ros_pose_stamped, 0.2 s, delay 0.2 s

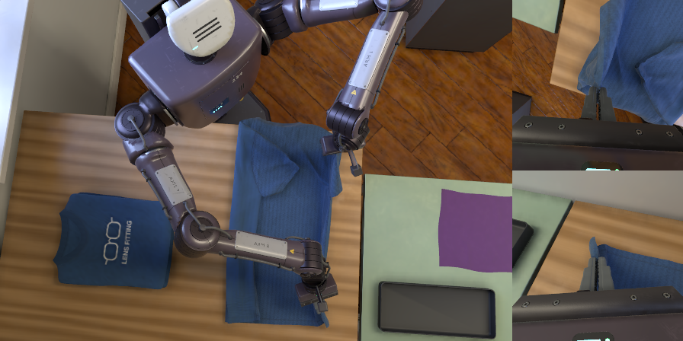R 755 -191 877, 65 -29 -71, -41 -91 0, 3. L 433 155 952, 1 2 -100, -51 -86 -2, 3. Base. Camera 439 -178 2074, -10 10 -99, 67 75 1
right_pose: {position: {x: 0.7546, y: -0.1907, z: 0.8769}, orientation: {x: 0.904, y: -0.193, z: 0.374, w: 0.078}}
right_gripper: {position: 0.0029}
left_pose: {position: {x: 0.4334, y: 0.1552, z: 0.9520}, orientation: {x: -0.965, y: 0.262, z: 0.001, w: 0.012}}
left_gripper: {position: 0.0032}
base: {forward: 0.0000, left: 0.0000, turn_left: 0.000}

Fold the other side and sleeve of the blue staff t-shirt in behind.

right_pose: {position: {x: 0.7419, y: -0.2037, z: 0.8832}, orientation: {x: 0.905, y: -0.201, z: 0.366, w: 0.082}}
right_gripper: {position: 0.0000}
left_pose: {position: {x: 0.4153, y: 0.1304, z: 0.9799}, orientation: {x: -0.970, y: 0.240, z: -0.003, w: 0.020}}
left_gripper: {position: 0.0001}
